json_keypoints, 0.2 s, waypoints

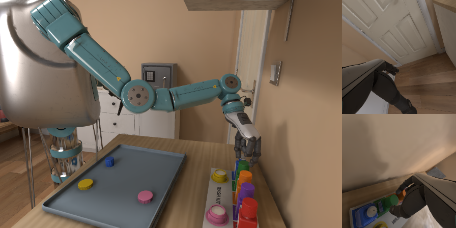R 522 -502 128, 0 0 -100, -8 -100 0, 21, tips 13 22 124, 19 72 126, 7 45 64. L 336 369 43, 0 0 -100, -100 0 0, 96, tips 15 12 123, 21 -106 124, 4 -106 125. Base. Camera 111 -915 419, 37 89 -28, 93 -38 2
{"right": {"points": [522.5, -502.4, 248.4, 524.1, -481.5, 128.4, 520.7, -522.7, 128.3], "thumb": [13.3, 22.1, 124.2], "index": [19.3, 72.3, 125.8], "middle": [6.6, 44.7, 64.1]}, "left": {"points": [335.8, 368.5, 163.3, 277.8, 368.5, 43.3, 393.8, 368.5, 43.3], "thumb": [15.2, 11.9, 123.1], "index": [21.2, -105.6, 124.2], "middle": [4.1, -106.2, 125.3]}, "base": [0.0, 0.0, 0.000]}

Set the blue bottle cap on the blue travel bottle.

{"right": {"points": [504.8, -486.3, 270.5, 502.0, -460.3, 150.6, 507.3, -511.6, 150.5], "thumb": [14.1, 14.2, 124.1], "index": [16.2, 78.6, 125.8], "middle": [6.6, 44.1, 70.2]}, "left": {"points": [335.6, 368.4, 163.6, 277.6, 368.5, 43.6, 393.6, 368.5, 43.6]}, "base": [0.0, -0.1, 0.000]}
